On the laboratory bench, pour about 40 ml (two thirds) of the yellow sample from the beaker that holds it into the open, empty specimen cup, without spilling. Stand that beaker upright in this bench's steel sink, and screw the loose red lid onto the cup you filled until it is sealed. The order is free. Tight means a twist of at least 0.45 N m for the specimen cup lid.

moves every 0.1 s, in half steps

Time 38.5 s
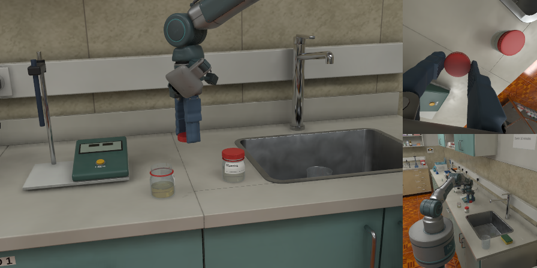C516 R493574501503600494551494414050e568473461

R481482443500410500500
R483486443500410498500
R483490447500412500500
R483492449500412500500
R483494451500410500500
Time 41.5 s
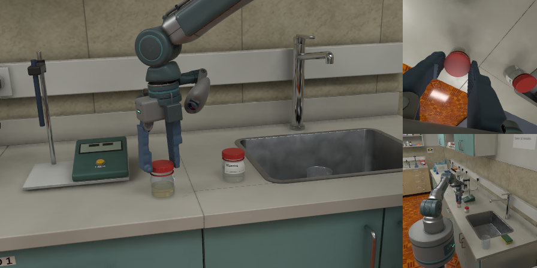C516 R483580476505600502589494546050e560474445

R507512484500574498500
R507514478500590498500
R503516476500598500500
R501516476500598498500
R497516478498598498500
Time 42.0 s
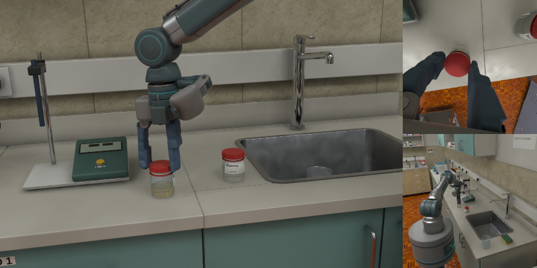C516 R483580471506600498594494467050e560474444

R493516478498598500500
R489516481498598500500
R487516483498598500500
R483516487498598500500
R483516491496598500500
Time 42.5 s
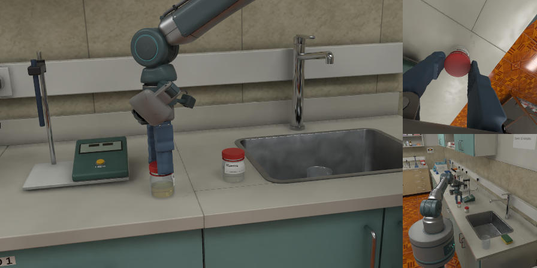C516 R479580467502600494530494405050e559475443

R482516495498598502500
R482516499498598502500
R482516503496598502500
R484516507498598502500
R487516511498598502500
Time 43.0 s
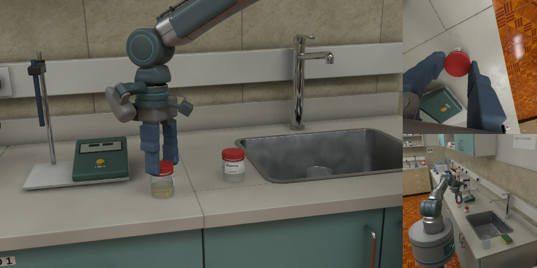C516 R474580468496600495442494418050e559478443

R489516513498598504500
R491516515498598504500
R495516516498598504500
R499516518498600504500
R501516520498600504500
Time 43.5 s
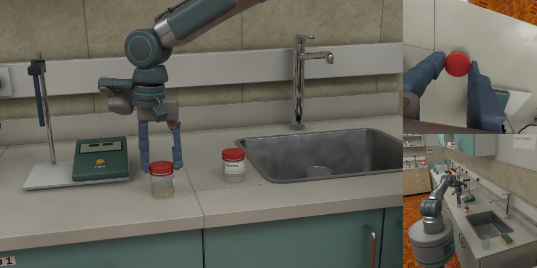C516 R471580473494600500400494496050e558480444

R507516520500598504500
R509516518500598504500
R513516517500598504500
R517514515500600504500
R521510511502600504500
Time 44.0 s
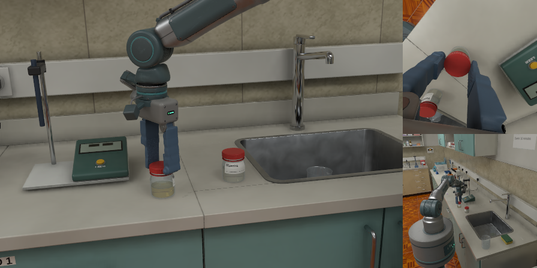C516 R473580478496600504437494577050e559480446

R520506507502596502500
R518504503502582502500
R516500503502564502508
R510498499500538500500
R506498500500514500510
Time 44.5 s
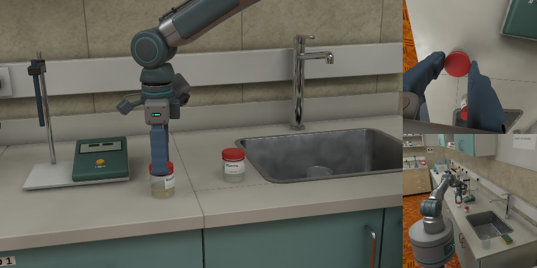C516 R477580480499600506495494600050e559478446

R504496500500502500500
R504494500500500500503
hold
R504494500500498500500
R504472502500484500500
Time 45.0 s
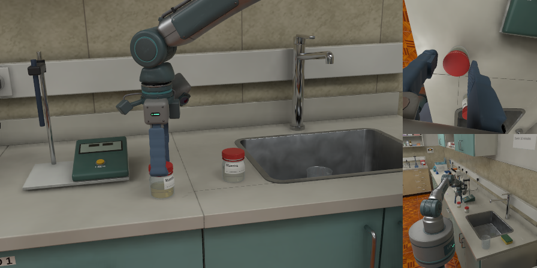C516 R477580480500600506497494600063e560477446

R504452500500466500500
R503460490498438500500
R505486478496414496482
R505500474496404496500
R505502476496400496460
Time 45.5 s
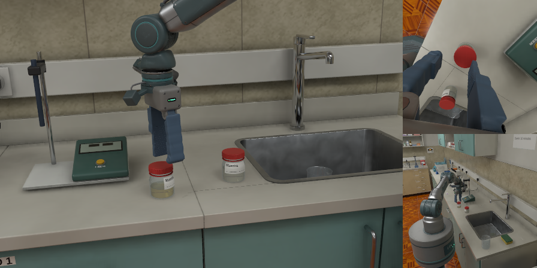C516 R477574476499600503439497579046e561471445

R505498480496400496500
R505500486498400498482
R504502492498402500500
R504500498498406500491
R504500500500422500500
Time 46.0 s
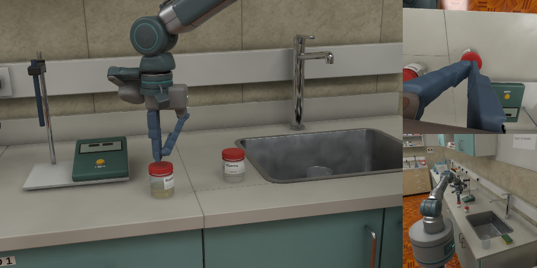C516 R478574473500600500400500498000e561471444

R504500500500444500500
R502498500500472500500
R502498500500492500500
hold
hold
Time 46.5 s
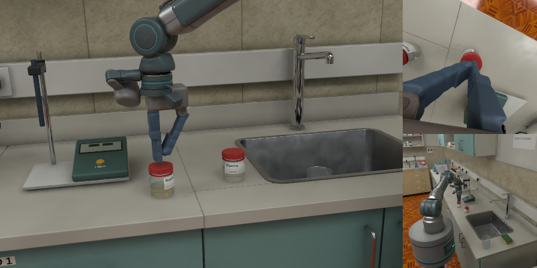C516 R478575473500600500404500472000e561472444

R504506498
R504516496
R504520496
R504520498502502500500
R506526500500514500500
